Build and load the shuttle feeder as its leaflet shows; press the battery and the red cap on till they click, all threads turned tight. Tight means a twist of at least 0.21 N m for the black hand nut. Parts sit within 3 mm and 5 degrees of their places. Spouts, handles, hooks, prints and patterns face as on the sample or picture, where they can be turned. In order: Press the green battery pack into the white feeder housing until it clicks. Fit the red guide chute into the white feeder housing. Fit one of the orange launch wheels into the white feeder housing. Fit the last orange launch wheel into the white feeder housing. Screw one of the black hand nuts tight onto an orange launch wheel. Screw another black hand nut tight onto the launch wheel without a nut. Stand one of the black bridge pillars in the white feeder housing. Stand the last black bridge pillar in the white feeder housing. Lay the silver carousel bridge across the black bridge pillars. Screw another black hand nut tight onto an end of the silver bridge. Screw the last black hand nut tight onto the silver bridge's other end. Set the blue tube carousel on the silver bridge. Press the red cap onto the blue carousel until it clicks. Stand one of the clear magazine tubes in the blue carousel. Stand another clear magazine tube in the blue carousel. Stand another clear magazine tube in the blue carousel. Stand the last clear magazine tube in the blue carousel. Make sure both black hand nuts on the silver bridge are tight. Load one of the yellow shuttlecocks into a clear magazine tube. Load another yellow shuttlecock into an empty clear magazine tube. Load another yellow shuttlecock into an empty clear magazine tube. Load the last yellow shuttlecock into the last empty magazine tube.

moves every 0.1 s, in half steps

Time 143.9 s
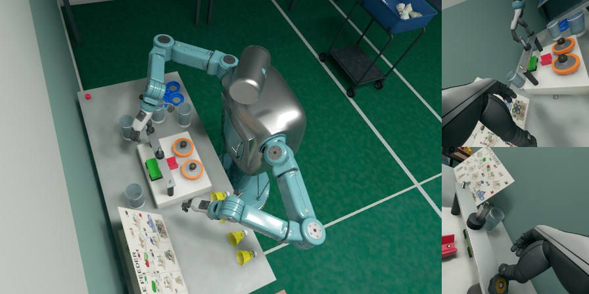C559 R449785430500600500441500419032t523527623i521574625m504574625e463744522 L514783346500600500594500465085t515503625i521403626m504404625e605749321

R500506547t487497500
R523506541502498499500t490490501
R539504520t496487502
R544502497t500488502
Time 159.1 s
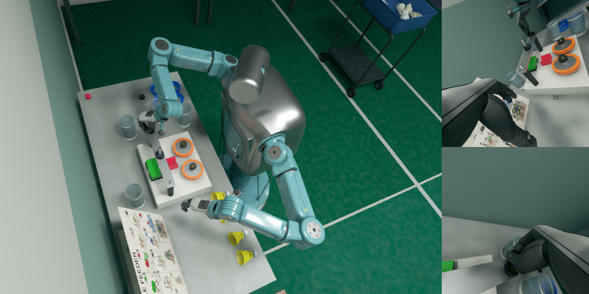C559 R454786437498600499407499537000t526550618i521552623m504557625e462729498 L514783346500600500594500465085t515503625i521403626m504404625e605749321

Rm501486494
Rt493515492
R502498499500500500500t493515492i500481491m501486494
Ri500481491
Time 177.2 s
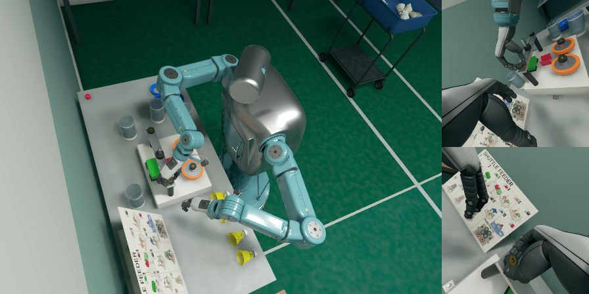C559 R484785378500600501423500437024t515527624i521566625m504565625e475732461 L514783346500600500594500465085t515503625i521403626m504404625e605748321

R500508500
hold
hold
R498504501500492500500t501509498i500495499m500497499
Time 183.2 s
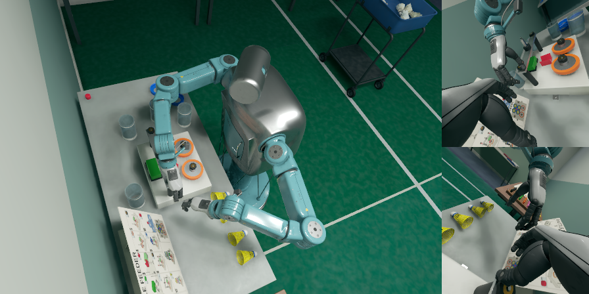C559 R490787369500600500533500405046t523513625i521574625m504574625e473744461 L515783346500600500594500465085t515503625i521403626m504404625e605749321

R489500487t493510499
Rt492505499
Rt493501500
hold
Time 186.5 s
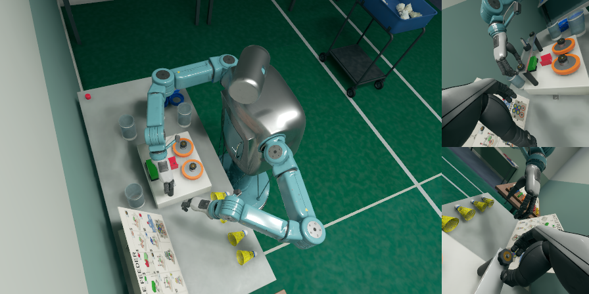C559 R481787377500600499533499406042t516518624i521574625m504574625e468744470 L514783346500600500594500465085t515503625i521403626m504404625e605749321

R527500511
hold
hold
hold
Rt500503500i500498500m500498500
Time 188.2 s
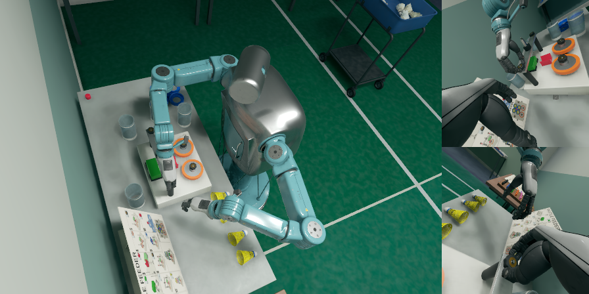C559 R484786377500600499515499401025t515523625i521562626m504563626e467741472 L514783346500600500594500465085t515503625i521403626m504404625e605749321

R498500501500538500500i499484494
R497498499500538500500t504525492i499484494m500490496
R496498499500538500500t506528491i499483493m501488495
R496498499500538500500t507531489i498481492m501487494
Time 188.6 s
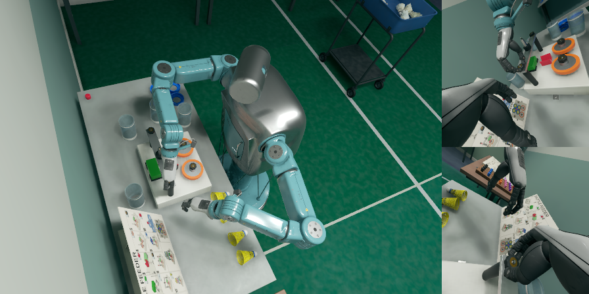C559 R484787377500600499491499400022t512525624i522560625m504563625e468735472 L514783346500600500594500465085t515503625i521403626m504404625e605748321

R496498501500538500500t507532488
R496498501500538500500t508533488
R496498501500538500500t509532488m500486494e511480483
R496498501501540502500
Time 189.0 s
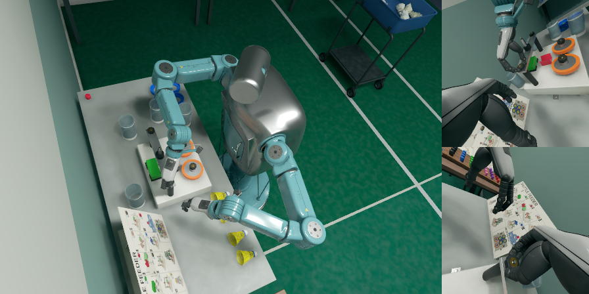C559 R484787377500600499461499408022t511525624i521560625m504564626e469732470 L514783346500600500594500465085t515503625i521403626m504404625e605749321

R494498502503538501500
R494498502502534499500
R495498504500526500500t511532488m501485493
R495498504501518502500
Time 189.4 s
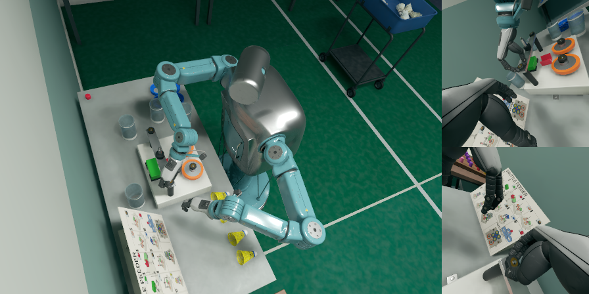C559 R484787377500600499443499418022t510525624i521560625m504564626e472730466 L514783346500600500594500465085t515503625i521403626m504404625e605749321

R495498504501514502500
R495498504502514499500
R495498504502514499500t513532488
R495498504500514500500e504506492
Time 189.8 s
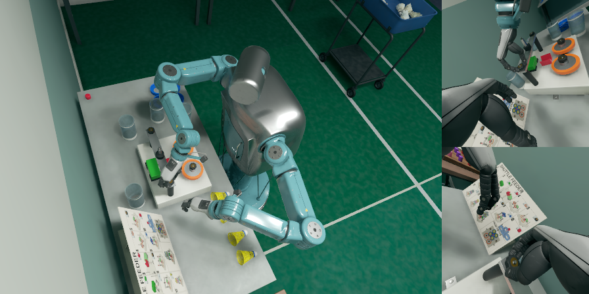C559 R484787377500600499435499424022t510526624i521560625m504565626e473730464 L514783346500600500594500465085t515503625i521403626m504404625e605749321

R495498504500514500500
R495498504502514499500e503512490
R495500504502516499500
R496500506501514502500t514532488
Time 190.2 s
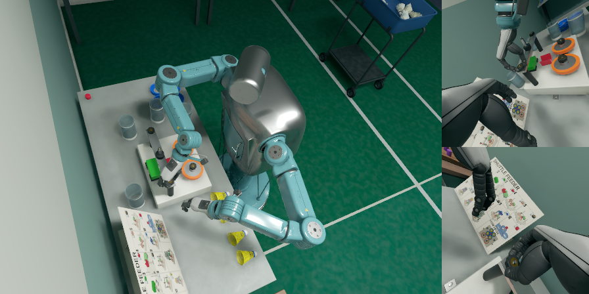C559 R484787377500600499429500430022t511525624i521560625m504565626e473732463 L514783346500600500594500465085t515503625i521403626m504404625e605749321

R496498506501514502500e504508492
R496498506502514499500
R496500506502514499500
R496500506502514499500e503512490
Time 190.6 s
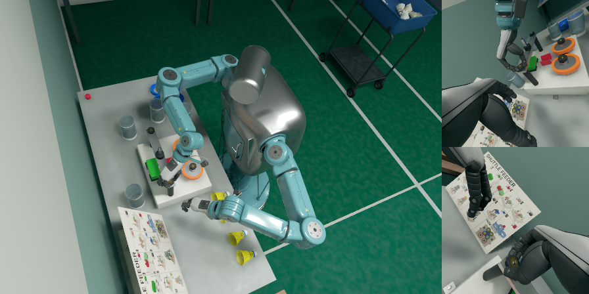C559 R484787377500600499424499435022t513525624i521560625m504565626e474733461 L514783346500600500594500465085t515503625i521403626m504404625e605748321

R496498506502516499500
R496498506500516500500
R496500508503514501500t507529489m500483492
R501498504500500500500t493519492m500488495
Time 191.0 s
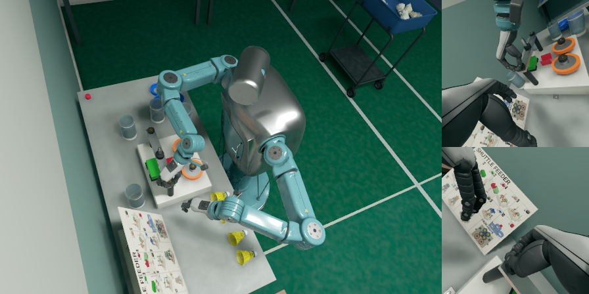C559 R484787376500600499418499442000t527548617i520555624m504562625e475735459 L514783345500600500594500465085t515503625i521403626m504404625e605749321

R504496505t492506497
Rt493510496i499482492m501486495
hold
Ri497482492m501485495
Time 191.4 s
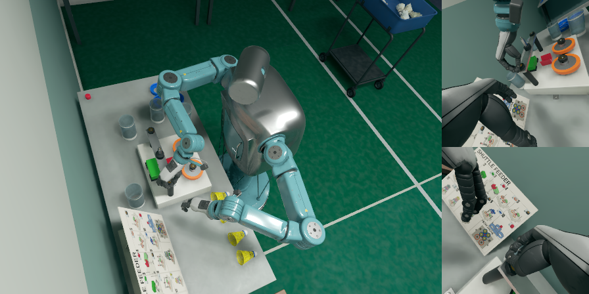C559 R483786375500600498419498441000t527548618i528554624m503560625e475735460 L514783346500600500594500465085t515503625i521403626m504404625e605749321

Rt492513494i492482492m502484494
R501498502500500500500t492514494
Ri494480491m502484493
Rt493515493i498480491m501484493
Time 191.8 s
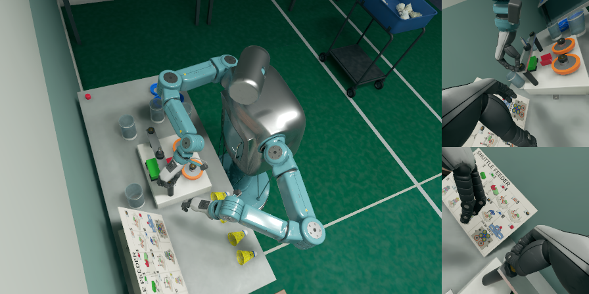C559 R483786375499600497419498441000t526547619i521552625m505558626e475735459 L514783346500600500594500465085t515503625i521403626m504404625e605749321

hold
Rt493516492i498479490m500484493
R505502507t495513494i498482492m499487494
R505502509t492499500i500497497m499498497
R508502510504500499500t490480504i500516501m499511499
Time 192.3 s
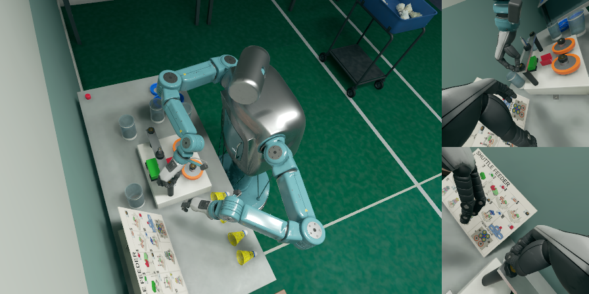C559 R483786375499600497419497441000t526547619i522554625m504559626e475735460 L514783346500600500594500465085t515503625i521403626m504404625e605749321

Rt489471505i499523501m500515499
Rt488468505m500515499
Rt488471503m500509500
Rt494487501m500503500
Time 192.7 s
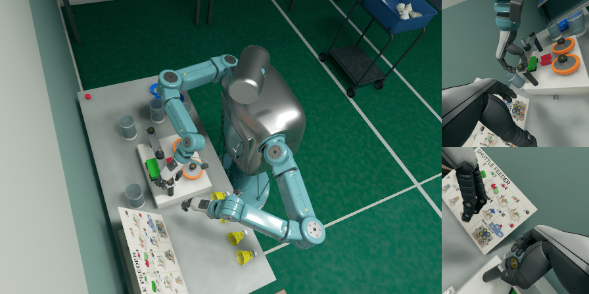C559 R484786376500600498419498441045t514515624i521575626m504575625e475735460 L514783346500600500594500465085t515503625i521403626m504404625e605749321

Rt500499500
Rt502505500i500500499
Rt502506500
Ri500499499
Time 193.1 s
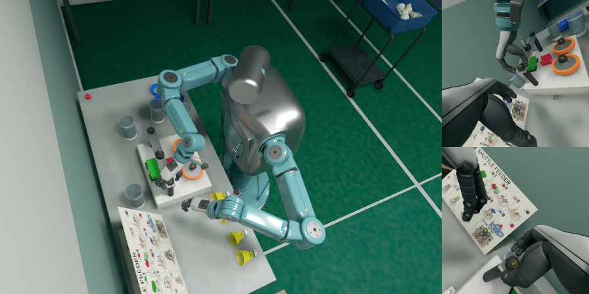C559 R484786376500600498419499441042t515518624i521575625m504575625e475735460 L514783346500600500594500465085t515503625i521403626m504404625e605749321

hold
hold
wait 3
R508502497502486499500
R515502495504472501500
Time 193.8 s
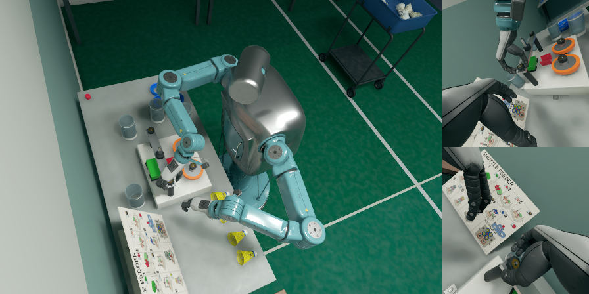C559 R485786376500600499424499435041t515519624i521574625m504575625e475735460 L514783346500600500594500465085t515503625i521403626m504404625e605749321

R513502500503466501500
R504500505500466500500
R498500507499466498500
R498500507500466500500
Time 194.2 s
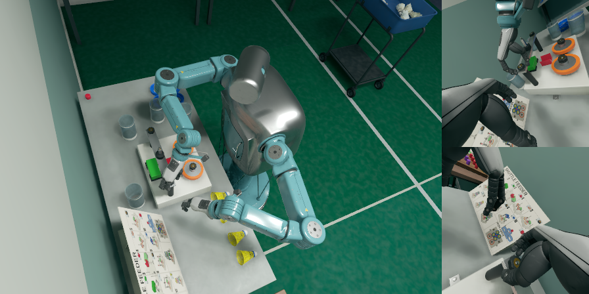C559 R486787377500600500443500418041t515519624i521574625m504575625e472737464 L514783346500600500594500465085t515503625i521403626m504404625e605749321

R498500505500466500500e485500524
R498500505500466500500
R498500505500468500500
R498500505500468500500
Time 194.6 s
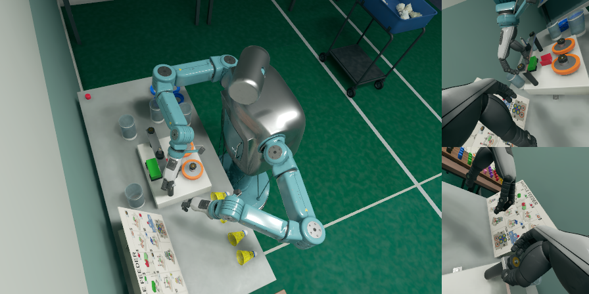C559 R486787378499600500465500406041t515519624i521574625m504575625e469738469 L514783346500600500594500465085t515503625i521403626m504404625e605749321

R495500504500466500500
R495500504500466500500
R493500505500468500500
R494500502499468498500
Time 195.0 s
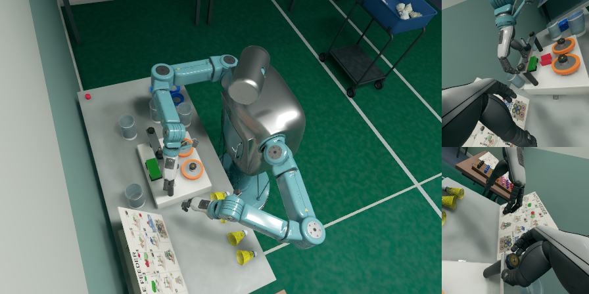C559 R485787379500600500489499401041t515519624i521574625m504575625e467740473 L514783346500600500594500465085t515503625i521403626m504404625e605749321

R496500495501466497500
R497500491500468500500
R499500492500480500500
hold
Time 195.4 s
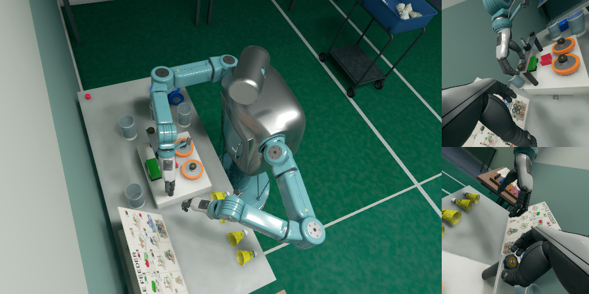C559 R484787377500600500507500400041t515519624i521574625m504575625e467743472 L514783346500600500594500465085t515503625i521403626m504404625e605749321

hold
hold
Rt500503500i500496500m500495500
R499498503
Rt500503500i500496500m500495500
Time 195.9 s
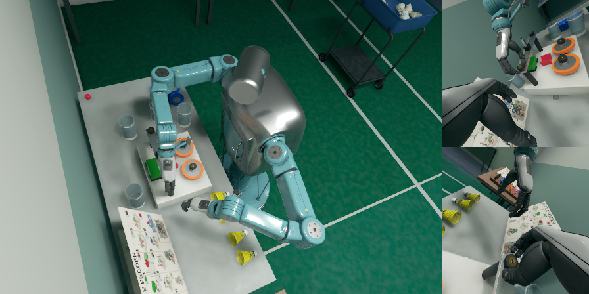C559 R484786377500600500507500400035t515521624i521571625m504570625e467743472 L514783346500600500594500465085t515503625i521403626m504404625e605749321

Rt500503500i500496500m500495500
R501500502i500496500m500495500
Rt500503500i500496500m500495500
R500500500t500503500i500496500m500495500
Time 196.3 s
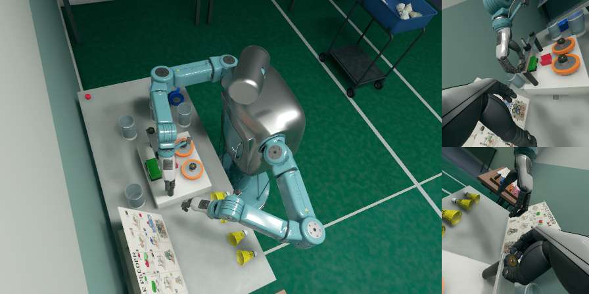C559 R484786378500600500507500400028t515524624i521567625m504566626e467743472 L514783346500600500594500465085t515503625i521403626m504404625e605749321

Rt500503501m500500499
R500500500500508500500t500505499m500498499
R500500500500522500500t501518495i500490497m500494497e501482502
R500500500500534500500t503528490i499483494m500490496
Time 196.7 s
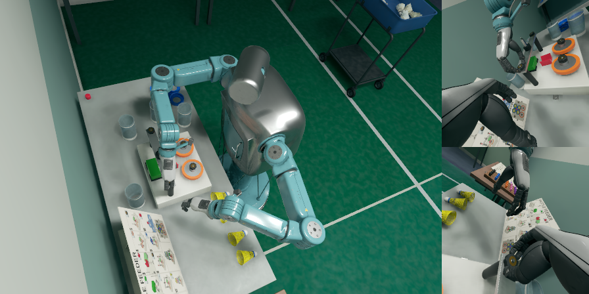C559 R484786378500600500496500400024t514526624i521565625m504564625e467741472 L514783346500600500594500465085t515503625i521403626m504404625e605749321

R499500498500538500500t503522493i499487495m500492497
R499500498500538500500t504522493i499485495m501491497
R499498498501538502500t506526492i499484495
R499498498501538502500t508529490i499483494m501489497
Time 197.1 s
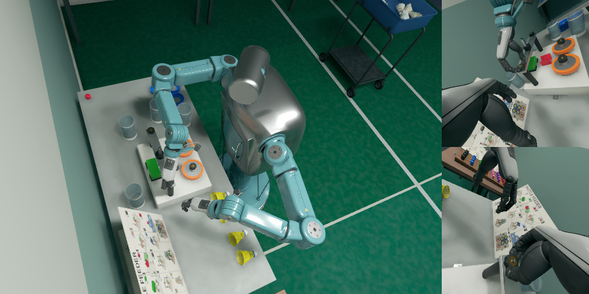C559 R484786378500600500469500405022t509526624i521563625m505564625e468738471 L514783346500600500594500465085t515503625i521403626m504404625e605749321

R497500499500538500500t510532488i499482493m500488496
R498500501500538500500t512532488
R498500501500538500500t514532488
R498500501500534500500t516532488e512488481
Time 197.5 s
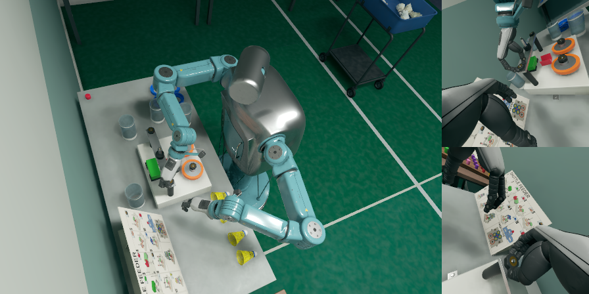C559 R484787377500600500445500416021t505527623i523561624m504564626e470736467 L514783346500600500594500465085t515503625i521403626m504404625e605749321

R498498501500524500500
R498498501500516500500t520532487m500487494
R500500500500514500500
R500500500500516500500t521532487i497483493
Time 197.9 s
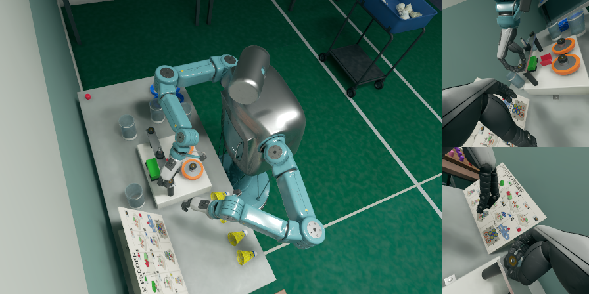C559 R484787378500600499436499423019t506528623i524562624m503563625e471735465 L514783346500600500594500465085t515503625i521403626m504404625e605749321

R502498499500516500500
R501498497502514499500t523532487i496481492m501489496
R501498497502514499500
R500500500498496501500
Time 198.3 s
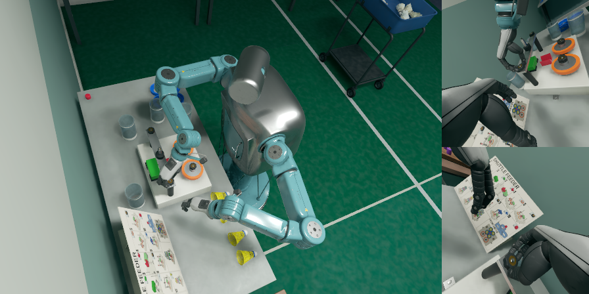C559 R483786378500600500430500428020t506528623i523563624m503562625e472735464 L514783346500600500594500465085t515503625i521403626m504404625e605749321

Rt524533486i497480492m501491496
R502500499500498500500
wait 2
R502498499t514519495i498488496m501495498
R502496499t501502500i500499500m500499500
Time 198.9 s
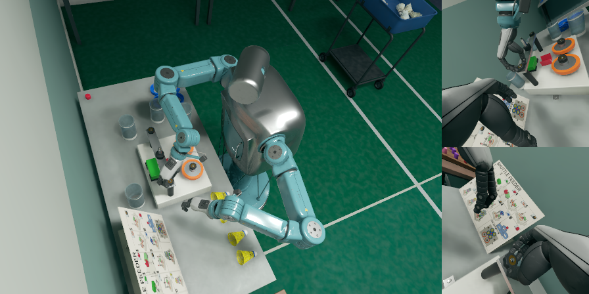C559 R483786378500600499434499425021t508527623i523564625m503562625e471735465 L514783346500600500594500465085t515503625i521403626m504404625e605749321

R502494499t500499500i500501500m500501500
R502490499t501499500i500501500m500501500
R502476499t502498500i500502500m500502500
R501458502500500500500t501498500i500502500m500502500
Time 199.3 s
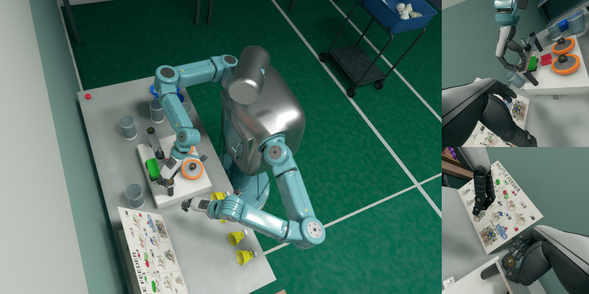C559 R483784378500600499433499426025t507525623i523566625m503564626e472734465 L514783346500600500594500465085t515503625i521403626m504404625e605749321

R499434515500494500500t503493500i499508500m500509499
R494420536500488500500t505498501i499504500m501505500e489456540
R491426565500484500500t505496501i499506500m501507500
R489446589502482499500t504499501i499502500
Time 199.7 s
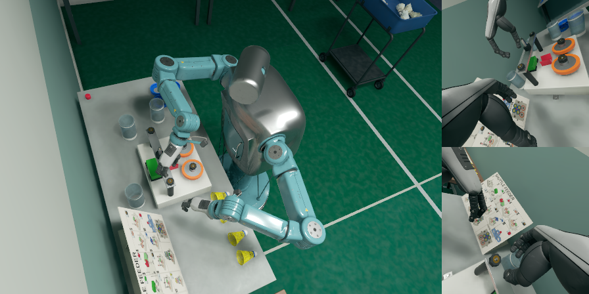C559 R483770383499600499438499422035t511521624i522572625m503570625e469726473 L514783346500600500594500465085t515503625i521403626m504404625e605749321

R487468605502482499500t503499500
R486482609502482499500
R487494611502482499500e478510616
R487500611502482499500e488514619
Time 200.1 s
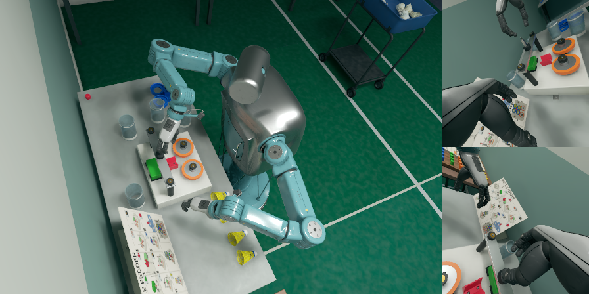C559 R480764405499600499449499414039t515520624i521574625m504574625e463727497 L514783346500600500594500465085t515503625i521403626m504404625e605749321

R487506611502482499500e496522620
R487512611502482499500e507528625
R487518611502482499500
R487520611502482499500
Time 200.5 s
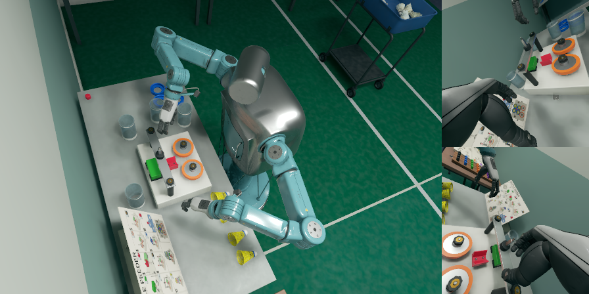C559 R477765432499600499462499407039t515520624i521574625m504574625e464732524 L514783346500600500594500465085t515503625i521403626m504404625e605749321

R487524611501482497500
R486526609502480499500
R487528607502482499500
R487530607502482499500
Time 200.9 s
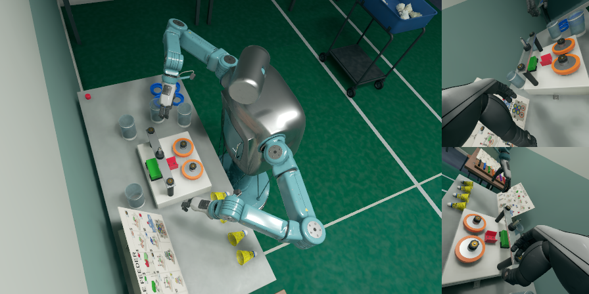C559 R474771456500600499475499403039t515520624i521574625m504574625e476741550 L514783346500600500594500465085t515503625i521403626m504404625e605749321

R487532607502482499500
R487534605502482499500
R487536605502482499500
R486540603503482501500
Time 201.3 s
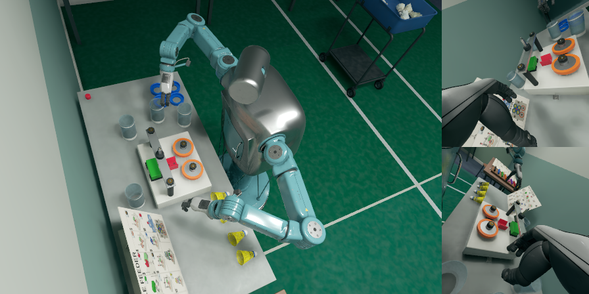C559 R471777476500600499487499401039t515520624i521574625m504574625e497744569 L514783346500600500594500465085t515503625i521403626m504404625e605749321

R488544602503480501500e581504541
R487546600502480499500
R486548598500482500500
R488552598503482501500
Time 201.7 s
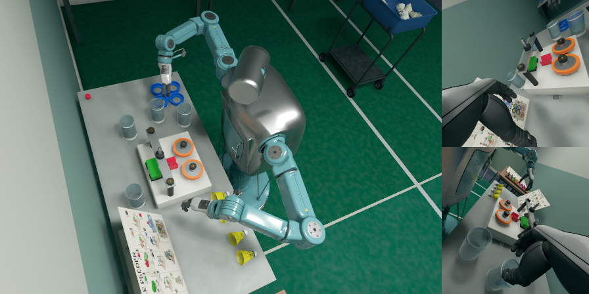C559 R468788500500600499502499400039t515520624i521574625m504574625e514744576 L514783346500600500594500465085t515503625i521403626m504404625e605749321

R490556595503480501500
R488562591503480501500
R489568587503482501500e514504503
R489572582503482501500e500508500
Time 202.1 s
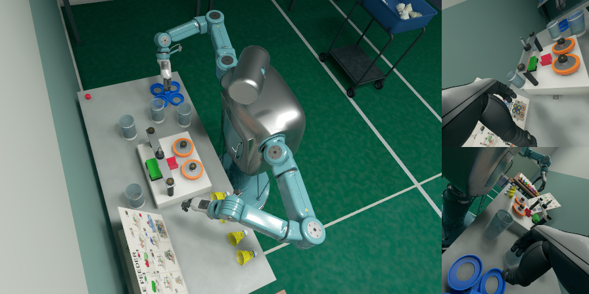C559 R466802520500600500515500401039t515520624i521574625m504574625e520744577 L514783346500600500594500465085t515503625i521403626m504404625e605749321

R491578569500482500500e489508498
R494584553500482500500
R495572534503486501500
R497552516503490501500
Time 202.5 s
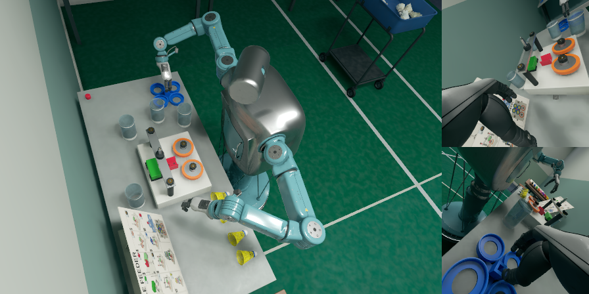C559 R465817532500600499527499404039t515520624i521574625m504574625e516746577 L514783346500600500594500465085t515503625i521403626m504404625e605749321

R500528506
hold
hold
hold
hold
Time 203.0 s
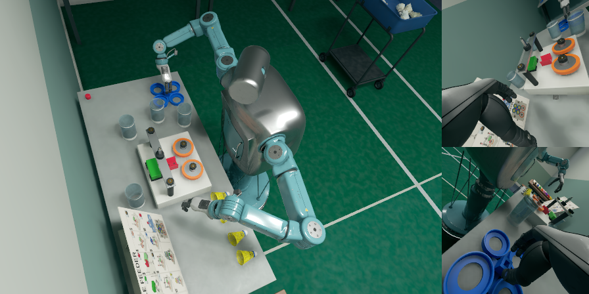C559 R464822533500600500529500404039t515520624i521574625m504574625e515746576 L514783346500600500594500465085t515503625i521403626m504404625e605749321

R499516498
R499532498500498500500t500503500i500498500m500497500
R497534499t500505500i500495500m500495500
R499528498m500495500
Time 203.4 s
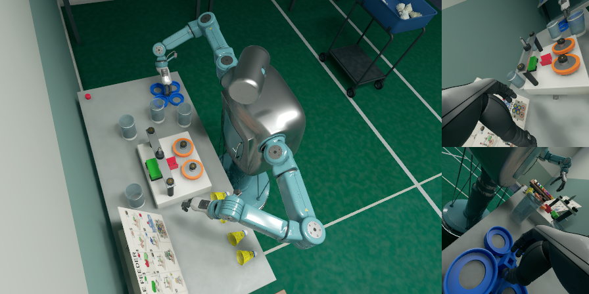C559 R464827533500600500530500405035t515522624i521572625m504571625e512746575 L514783346500600500594500465085t515503625i521403626m504404625e605749321

R500516500t500504500i500495500m500495500
Rt500503500i500495500m500495500
Rt500503500i500495500m500495500
R500500500t500503500i500495500m500495500
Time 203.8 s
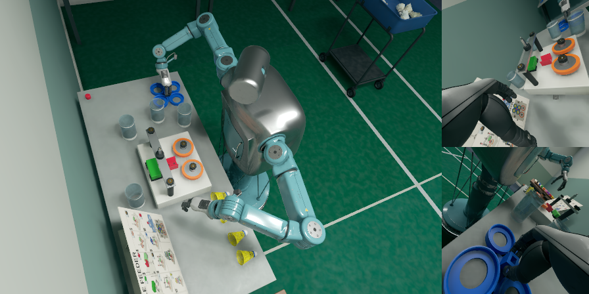C559 R464829533500600500530500405025t515526624i521566625m504566626e511747575 L514783346500600500594500465085t515503625i521403626m504404625e605749321

Rt500499500i500495500m501500500
Rt500504499i500498499m500499499
R500498500t501512497i499494498m500496498
R500478500t502520494i499490496m500494497
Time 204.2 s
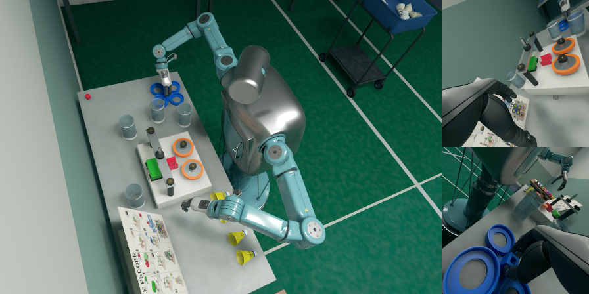C559 R464828533500600500530500405022t515527624i521564625m504564625e511747575 L514783346500600500594500465085t515503625i521403626m504404625e605749321

R500452500i499489496
R500426500t502519495i500488496m500493498
R500406500
R500394500e528498507
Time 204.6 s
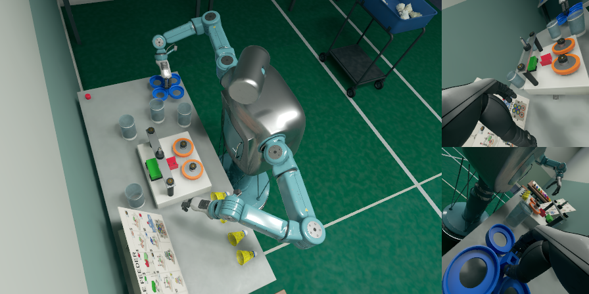C559 R464811533500600500530501405021t515528624i522563625m504564625e517745577 L514783346500600500594500465085t515503625i521403626m504404625e605749321

R501392497e518502504
R502396487498498501500
R501404472
R501418444500498500500
